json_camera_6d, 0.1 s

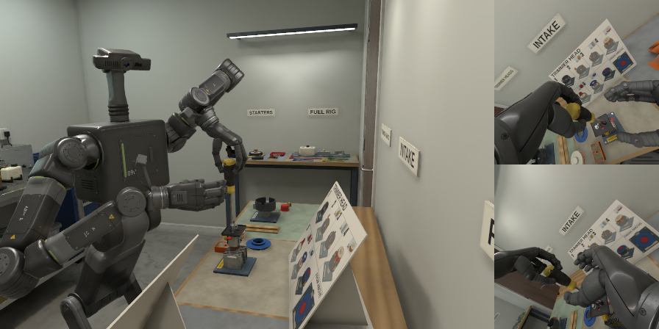R -100 52 954, 51 -17 84, 86 7 -51, 60, tips 15 9 124, 21 85 126, 4 84 125, -12 85 121, -28 87 109. L -54 13 1006, 3 98 20, -97 -2 24, 29, tips 15 -25 124, 23 -68 125, 6 -69 125, -10 -40 66, -22 -39 59. Base. Camera 1420, -3 -98 -20
{"right": {"position": [-0.100, 0.052, 0.954], "rotation": [-0.025, -0.983, -0.184, 0.858, 0.073, -0.508], "gripper": 0.060, "thumb": [0.015, 0.009, 0.124], "index": [0.021, 0.085, 0.126], "middle": [0.004, 0.084, 0.125], "ring": [-0.012, 0.085, 0.121], "little": [-0.028, 0.087, 0.109]}, "left": {"position": [-0.054, 0.013, 1.006], "rotation": [-0.239, 0.202, -0.950, -0.970, -0.020, 0.240], "gripper": 0.029, "thumb": [0.015, -0.025, 0.124], "index": [0.023, -0.068, 0.125], "middle": [0.006, -0.069, 0.125], "ring": [-0.010, -0.040, 0.066], "little": [-0.022, -0.039, 0.059]}, "base": [0.000, 0.000, 0.000]}

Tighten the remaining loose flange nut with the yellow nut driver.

{"right": {"position": [-0.099, 0.052, 0.956], "rotation": [-0.025, -0.983, -0.183, 0.858, 0.073, -0.508], "gripper": 0.061, "thumb": [0.015, 0.009, 0.124], "index": [0.021, 0.085, 0.126], "middle": [0.004, 0.085, 0.125], "ring": [-0.012, 0.085, 0.121], "little": [-0.028, 0.087, 0.109]}, "left": {"position": [-0.053, 0.013, 1.008], "rotation": [-0.647, 0.172, -0.743, -0.762, -0.108, 0.639], "gripper": 0.010, "thumb": [0.019, -0.062, 0.108], "index": [0.021, -0.050, 0.119], "middle": [0.005, -0.050, 0.117], "ring": [-0.010, -0.040, 0.063], "little": [-0.021, -0.040, 0.056]}, "base": [0.000, 0.000, 0.000]}
